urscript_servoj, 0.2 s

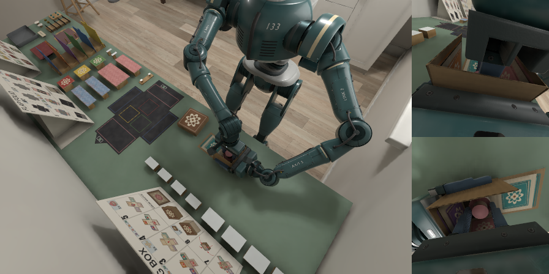R joints 86 -17 -105 52 -84 77 -112, 460 150 858, -1 1 -100, 3 -100 -1, 42. L joints 58 51 -90 79 -12 55 -116, 462 133 855, 2 -98 -22, -100 -2 -1, 100. Torso joints 383. Base. Camera 753 365 1643, -32 -38 -87, -67 74 -8
servoj([1.4961, -0.3047, -1.8250, 0.9035, -1.4741, 1.3403, -1.9630]) # right
rq_move(158) # right
servoj([1.0075, 0.8969, -1.5735, 1.3851, -0.2116, 0.9611, -2.0304]) # left
rq_move(24) # left
set_torso([0.383])
set_base([0.000, 0.000, 0.0000])

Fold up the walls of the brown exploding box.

servoj([1.5078, -0.3009, -1.8185, 0.9129, -1.4695, 1.3480, -1.9584]) # right
servoj([1.0056, 0.8970, -1.5733, 1.3831, -0.2115, 0.9617, -2.0325]) # left
rq_move(35) # left
set_base([0.000, 0.000, 0.0002])
